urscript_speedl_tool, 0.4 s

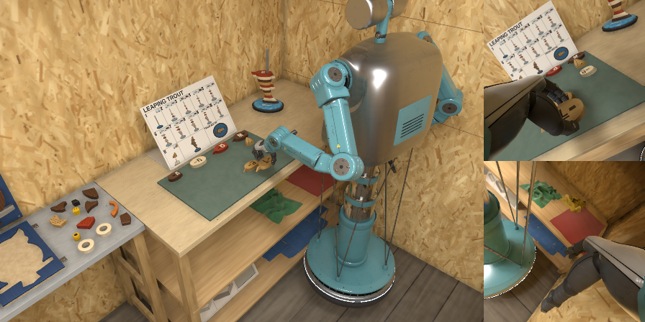R 660 1313 1602, 13 96 -25, -79 25 55, 96, tips 15 -12 123, 21 106 124, 4 106 125. L 56 1021 1340, 15 97 17, 77 0 -64, 44, tips 15 -16 124, 21 -75 125, 4 -77 125. Base. Camera 1950, -3 61 79, 100 5 0

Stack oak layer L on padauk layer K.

speedl(in_tool([0.000, 0.000, 0.000, 0.00, 0.00, 0.00]), a=5) # right
rq_move(0) # right
set_thumb([0.000, 0.000, 0.000]) # right
set_index([0.000, 0.000, 0.000]) # right
set_middle([0.000, 0.000, 0.000]) # right
speedl(in_tool([0.002, -0.034, -0.018, -0.01, 0.00, 0.03]), a=5) # left
rq_move(175) # left
set_thumb([0.000, 0.000, 0.000]) # left
set_index([0.000, 0.000, 0.000]) # left
set_middle([0.000, 0.000, 0.000]) # left
set_base([0.000, 0.000, 0.000])
